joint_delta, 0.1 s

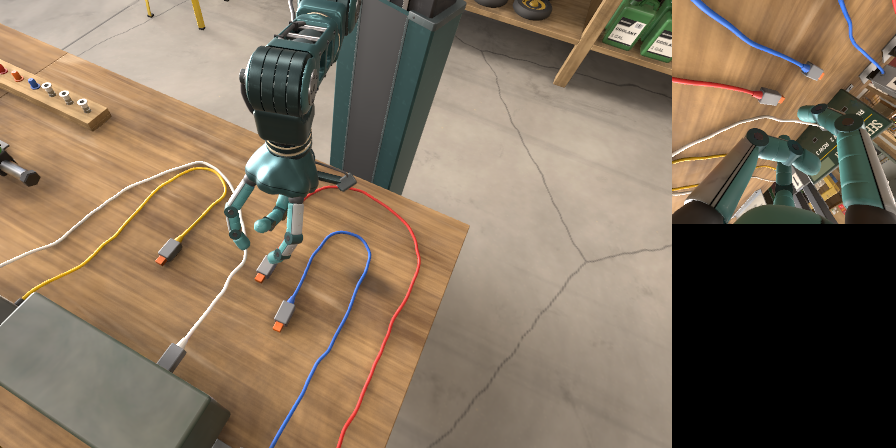R joints -31 3 104 1 -112 14, 423 184 947, 56 17 -81, 78 24 58, 40, tips 0 29 106, 24 14 152, -24 14 152. Torso joints 835. Base. Camera 582 430 1455, -43 -32 -84, -67 74 6

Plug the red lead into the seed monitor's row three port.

R489477518502498508499t500500500i500500500m500499500
